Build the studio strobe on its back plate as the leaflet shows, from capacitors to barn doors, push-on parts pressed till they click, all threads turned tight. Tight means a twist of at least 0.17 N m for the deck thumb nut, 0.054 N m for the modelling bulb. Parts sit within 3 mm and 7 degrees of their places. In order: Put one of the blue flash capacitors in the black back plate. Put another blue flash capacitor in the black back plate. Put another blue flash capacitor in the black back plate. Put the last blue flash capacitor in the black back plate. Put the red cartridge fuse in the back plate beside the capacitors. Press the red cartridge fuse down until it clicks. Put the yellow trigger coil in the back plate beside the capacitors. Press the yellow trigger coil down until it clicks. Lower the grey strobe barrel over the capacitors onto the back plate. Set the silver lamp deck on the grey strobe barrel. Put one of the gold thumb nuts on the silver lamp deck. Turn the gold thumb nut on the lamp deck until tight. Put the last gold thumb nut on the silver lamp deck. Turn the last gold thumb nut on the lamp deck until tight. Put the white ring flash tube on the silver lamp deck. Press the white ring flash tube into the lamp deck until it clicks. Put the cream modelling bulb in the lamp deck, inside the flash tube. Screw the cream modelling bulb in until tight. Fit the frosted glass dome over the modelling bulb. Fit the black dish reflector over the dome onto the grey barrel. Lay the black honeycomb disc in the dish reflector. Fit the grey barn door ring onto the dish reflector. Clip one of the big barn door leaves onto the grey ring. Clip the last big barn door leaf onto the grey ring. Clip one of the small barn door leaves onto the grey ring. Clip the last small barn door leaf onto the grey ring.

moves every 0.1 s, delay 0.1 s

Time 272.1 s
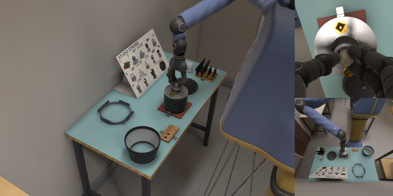C540 R544778614500600500430500571012t500482676i515515678m485518678e630654666

Rt500504499i500498499m500497499
R500498500t500499500i500501500m500501500
R500498500500487500500t500498500i500502500m500502500
R500498500500469500500t500497500i500503500m500503500e502496501
R501499500500458500500t500497500i500504500m500504500
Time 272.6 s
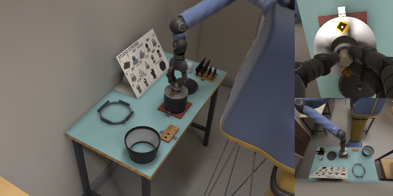C540 R544778614500600500420500560016t500480677i515516678m485519678e630653666

R501499500500454500500t500495500i500507500m500505500
R501499500500454500500t500495499e502495501
R501498500500455500500t500497500m500502500
R500498499500455500500t500499500
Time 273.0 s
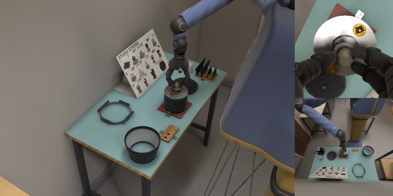C540 R544778615500600500400500494026t500475677i515523678m485524678e630651666

R499498499500455500500e500495501
R499499500500455500500
R500499500500455500500e499496500
R500498499500454500500
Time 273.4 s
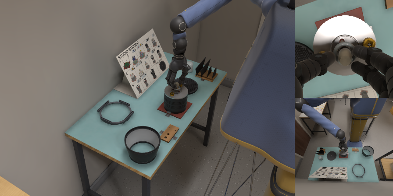C540 R544778615500600500427500432027t500474677i515524678m485524678e629649666

R499498499500454500500e499494501
R499499498500453500500
R499498498500453500500
R499498499500453500500e499494501
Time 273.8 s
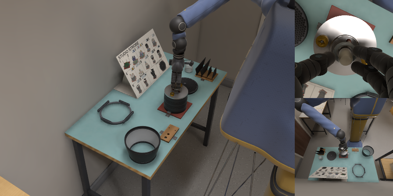C540 R543778615500600499490500400027t500474677i515524678m485524678e628647666

R499499499500453501500
R499499499501453501500
R500499498501460500500e497497500
R499498498500479500500
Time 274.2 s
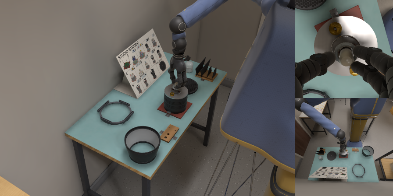C540 R543778615500600500558500419027t500474677i515524678m485524678e626645666

hold
R501498499500500500500
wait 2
Rt500503500i500497500m500497500
Rt500506500i500495500m500494500
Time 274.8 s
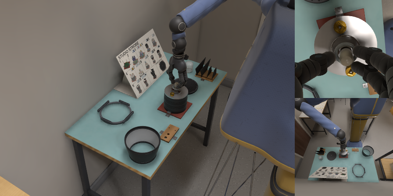C540 R543777615500600500567500426027t500474677i515524678m485524678e626644667

Ri500495500
Rt500506500i500495500m500494500
Rt500506500i500499500m500494500
Rt500505500m500499500
